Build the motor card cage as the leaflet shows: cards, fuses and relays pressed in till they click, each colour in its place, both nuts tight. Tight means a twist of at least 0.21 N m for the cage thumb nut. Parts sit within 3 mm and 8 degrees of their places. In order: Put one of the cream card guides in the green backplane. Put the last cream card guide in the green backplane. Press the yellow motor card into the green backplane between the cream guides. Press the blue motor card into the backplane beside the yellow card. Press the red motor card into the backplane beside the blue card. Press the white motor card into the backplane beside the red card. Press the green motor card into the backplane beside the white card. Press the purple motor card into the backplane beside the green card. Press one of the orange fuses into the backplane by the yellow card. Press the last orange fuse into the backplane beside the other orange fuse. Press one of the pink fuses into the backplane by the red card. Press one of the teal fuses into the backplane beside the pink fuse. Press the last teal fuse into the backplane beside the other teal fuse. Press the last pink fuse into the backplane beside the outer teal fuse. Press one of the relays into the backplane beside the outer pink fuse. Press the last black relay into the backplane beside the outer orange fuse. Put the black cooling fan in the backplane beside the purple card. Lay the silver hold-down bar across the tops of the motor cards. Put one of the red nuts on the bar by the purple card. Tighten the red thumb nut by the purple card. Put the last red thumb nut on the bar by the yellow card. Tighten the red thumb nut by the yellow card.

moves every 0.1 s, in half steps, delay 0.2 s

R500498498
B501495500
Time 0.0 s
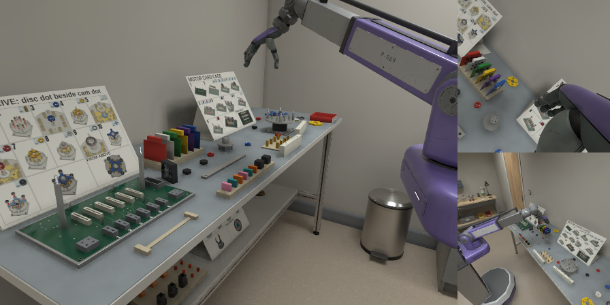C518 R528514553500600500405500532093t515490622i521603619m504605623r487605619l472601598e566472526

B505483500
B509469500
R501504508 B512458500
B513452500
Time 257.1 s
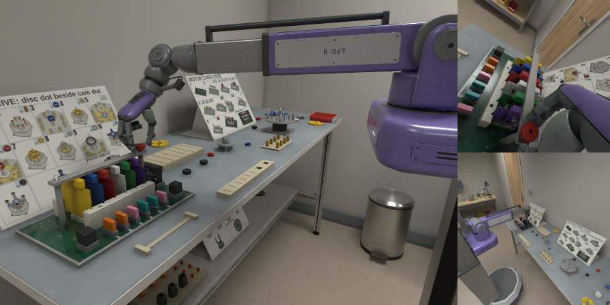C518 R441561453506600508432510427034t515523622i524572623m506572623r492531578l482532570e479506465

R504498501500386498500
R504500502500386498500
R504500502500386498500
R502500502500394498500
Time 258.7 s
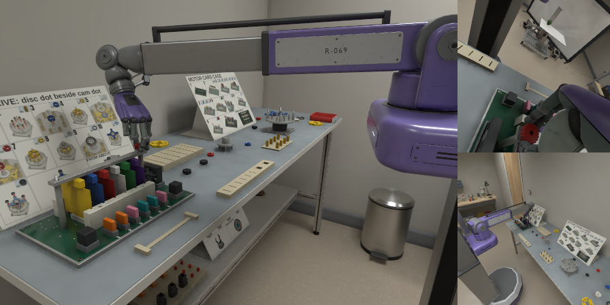C518 R441561453494600506566508425023t514526622i524564623m507566624r492531578l482532570e448507463

R500498500500588500500t502519494i498490498m499489496l502499496
R500498500500604502500t502517494m500490496r500499496l502499496
R500496502500610502500i498489497r500499496l502500496
R498498502500612502500r500499496l501499496
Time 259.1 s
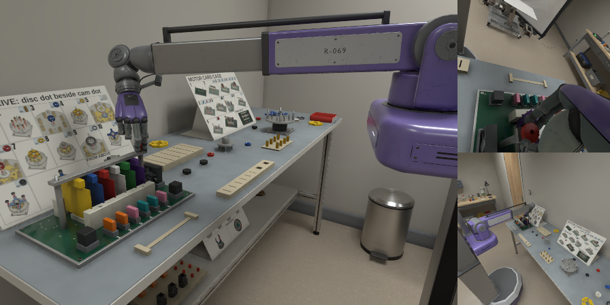C518 R441562453498600509527509404020t515529622i524563623m506565623r492531575l482531567e455507468

R498498504500612502500r500499496l501499496
R499496504500612502500r500499496l500499496
R499496504502610502500r500499496
R501498504502612502500r500499496l500500498
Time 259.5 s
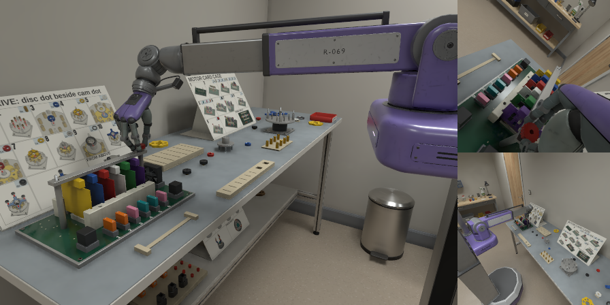C518 R441562453506600506438509422020t515529622i525563623m506565623r492529570l484530561e478507466

R501498504500610502500r500499496l501501498
R501496506500610500500
R501496504502610500500
R503498504502612500500r500501498
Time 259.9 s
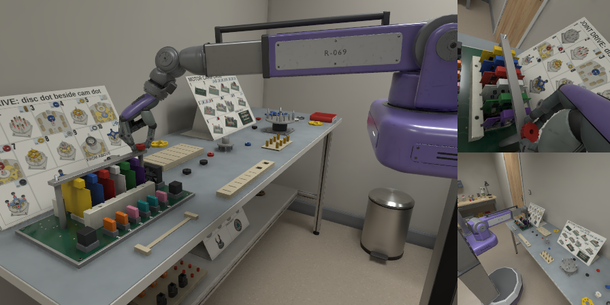C518 R441562453509600500401509494020t515529622i525563623m506565623r492528566l484530558e489507452

R503498504500612500500
R503498504502612500500
R503496504502612498500r499500497
R505496505500612498500
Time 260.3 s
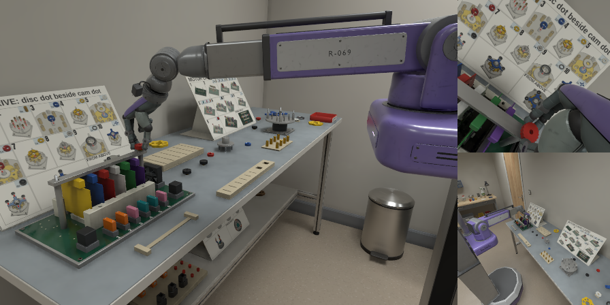C518 R441562453507600493422510562020t516529622i525563623m506564622r493529565l484531557e487507440

R505498505500612498500
R505498505500610498500
R506496503500610498500
R506496501500612498500i498491498m500494498l500500501
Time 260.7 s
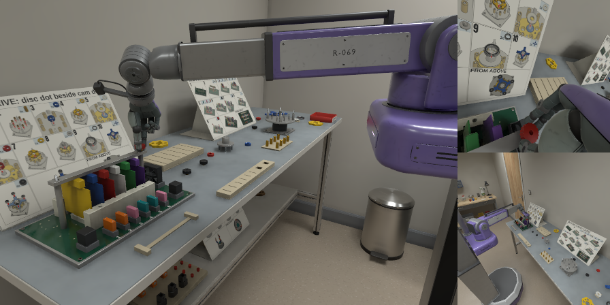C518 R441562454499600491506509599020t515528622i525562623m506563622r492528564l483531557e467507430

R506498501498612498500
R504496501496604498500
R504496501496564498500
R504498501498522498500
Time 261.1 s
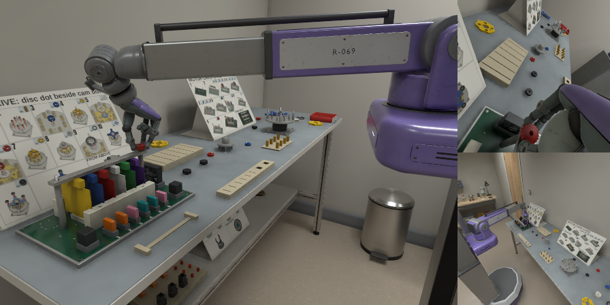C518 R441562454493600495571509570020t514528622i524562623m507564622r492528564l483531556e453507433

hold
hold
R502498500500500500500
hold
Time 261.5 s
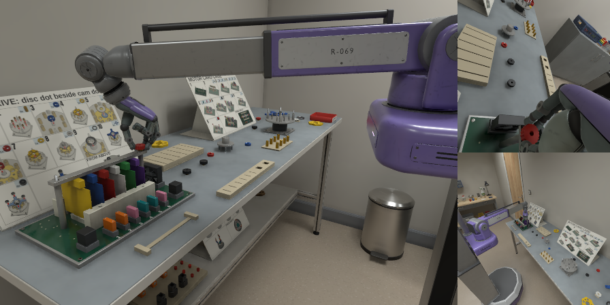C518 R441562454492600497588508546020t514528622i524561623m507564623r492528564l483531556e448507438

hold
hold
R504498502498494502500t503516495i498493498
R504496502496490501500t501507498i499497499m500497499r500500499l501500500
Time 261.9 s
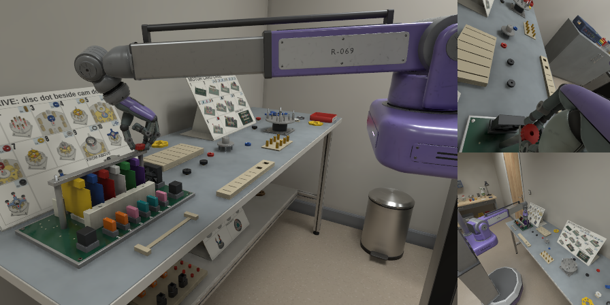C518 R441562453493600497589508546020t513528622i524562623m507564623r492528564l483531556e447507437

R504496502498488500500t499500500i500501500m500501500r500500501l499500500
R504496502500482500500t499500500r499500500l500500501
R502496500500460502500t499500500i500501500m500501500r500500499l500500501
R502496500500436502500t500500499m500501500r500500499l501500500
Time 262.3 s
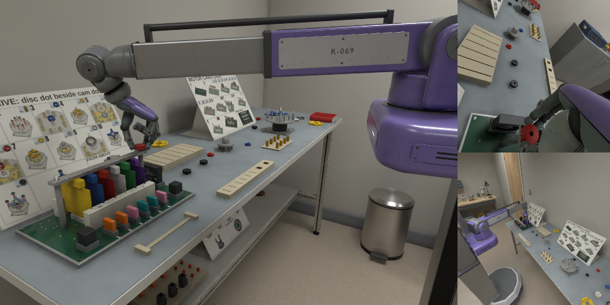C518 R441562454493600495585509553023t514526622i524563623m507565623r492528565l482531556e448507437

R502496502500412500500t500499499i500502500m500503500
R500496502500394500500t500495499i500507500m500506500r500500503l500500502
R500496502500386502500i500508500r500500505l500501505
R502496500502386502500t501497500r500502508l500499508
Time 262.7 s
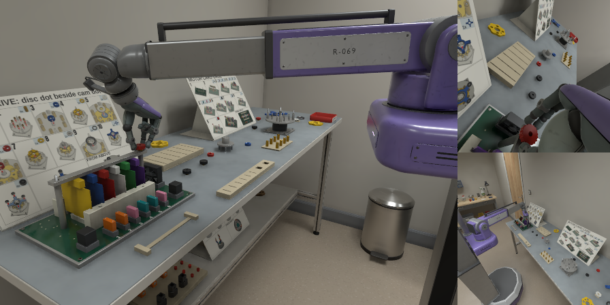C518 R441561454496600491546509588027t514524621i524565623m507567623r492528564l483531556e457507432

R502496500501388504500t501501501r500501506l500501507
R500496500499388504500t501502501m500501500r500501505l500500504
R500496500500386502500i499500500l500501502
R500498498500386502500r500501503l500501502
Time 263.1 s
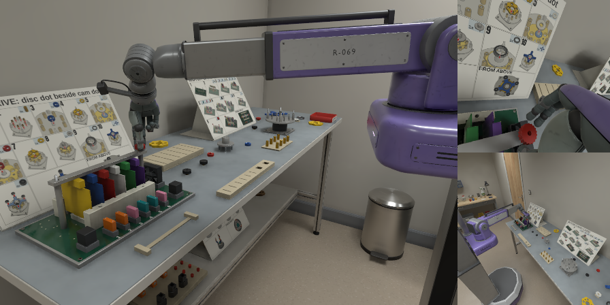C518 R441561454504600491464510593035t514521622i524572623m507572623r492529573l482531564e476506432

R502498498499388504500t500501500r499502504l500501506
R502496500498388504500l500501505
R502496502498388504500l500501502
R500496502498388504500l500500501
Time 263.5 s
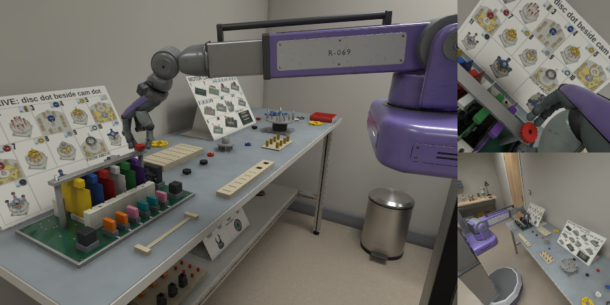C518 R441561453510599498403510523034t515523622i523572623m507572623r491531578l482532569e489506447

R500498500498388502500l500500501
R500498498498388502500
R502496498498386502500
R502496500498386500500
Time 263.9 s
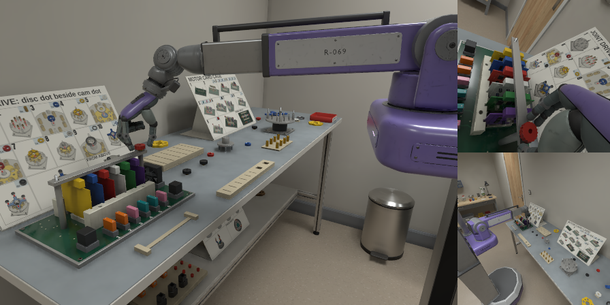C518 R441561453508600506419510443034t515523622i523572623m507572623r491532579l482532570e482506462

R502496502498386500500
R504498501496388499500
R504500501498388498500
R504500501500386498500
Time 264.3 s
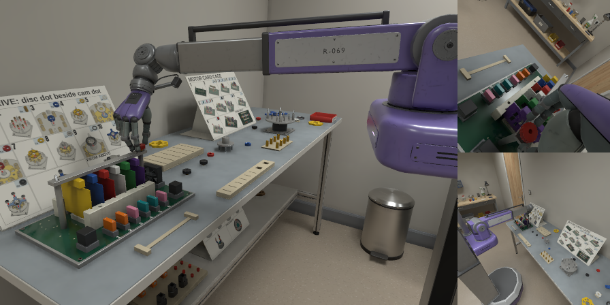C518 R441561453501600509479509403034t515523622i523572623m507572623r491532579l482532570e469506469

R502500500500386498500
R502500500500394498500
R502498502500434498500
R502498500500476498500
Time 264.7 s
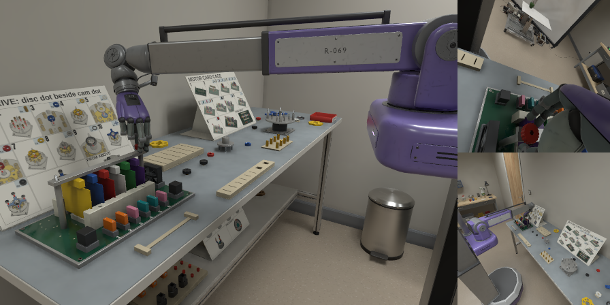C518 R441561453494600507559510420034t515523622i523572623m507572623r491532579l482532570e452507465

R502498500
hold
Rt500502500m500498500
R504498501500506500500t500505500i500497500m500495500
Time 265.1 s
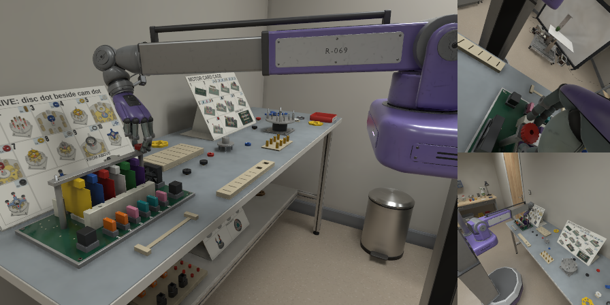C518 R441562453493600506574509433034t515523622i523572623m507572623r491532579l482532570e447507461

R504498501500510500500t500505500
R502496500500512500500t500505500i500497500m500495500
R502496500498512500500t500500499i500496500m500495500
R502498500498512500500t500500499m500495500
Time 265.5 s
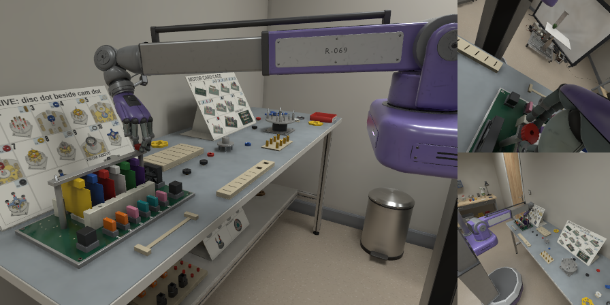C518 R441561453494600506569509429026t515527622i523569623m507567623r491532579l482532570e447507462

R502498500500516500500i500496501m499500500
R502498502500538500500i500496500m500500499
R502498502500564500500t500500501i500495499
R500498500500588502500t500503500i500498500m500496499r500500499
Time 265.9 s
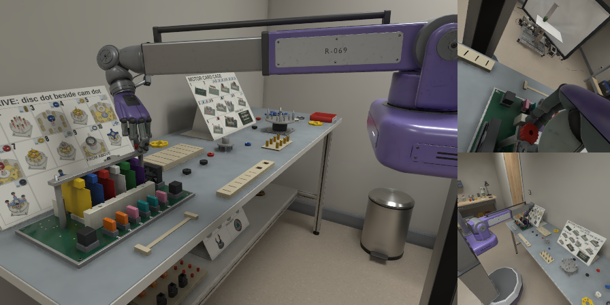C518 R441561453496600507556508418025t515526622i523565623m506566623r491532579l482532570e449507465

R500498500500604502500t501510497i499495499m499492498r500499496l501500498
R500498502500610502500t502517495i498492498m499490497l502499496
R500498502500612502500t502517494i498490497m500490496r500499496
R499496504500612502500i499490497m500489496r500499496l502499496
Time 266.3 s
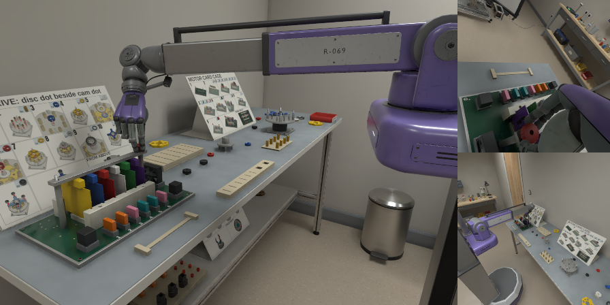C518 R441562453501600509496509400021t515528622i524564623m506565623r491531577l482532569e460507469

R499496504500612502500r500499496l501499496
R499496504500610502500t501516495r500499496l501499496
R501496504502612502500i498490498r500499496l501499496
R501496506502612502500r500499496
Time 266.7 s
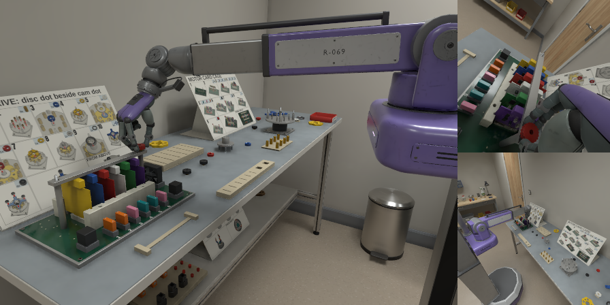C518 R441562453508600505424509436020t516529621i525563623m506564623r491530573l483530563e478507465

R503496504502612502500r500499496l500500498
R503498504502612500500r500499496
R503498504502612500500
R503498504502610500500t500516494r500500496l500501499
